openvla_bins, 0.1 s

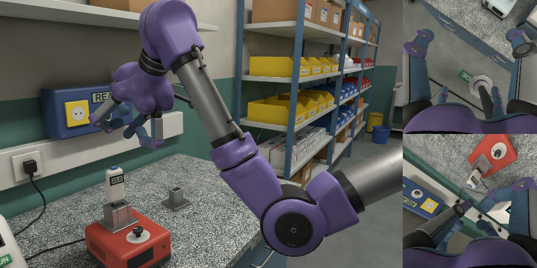R -170 -4 670, -41 70 58, -69 18 -70, 14, tips 0 0 179, 34 0 132, 0 34 132, -34 0 132. L -179 125 1, -44 86 24, -60 -49 63, 195, tips 0 110 179, 110 0 179, 0 -110 179, -110 0 179. Camera 524, 1 -97 -26

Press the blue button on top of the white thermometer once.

128 128 128 128 128 128 34 128 116 133 131 128 138 128 131 139 124 128 138 128 128 128 128 128 128 255 128 128 128 128 128 128 128 128 128 128 128 128
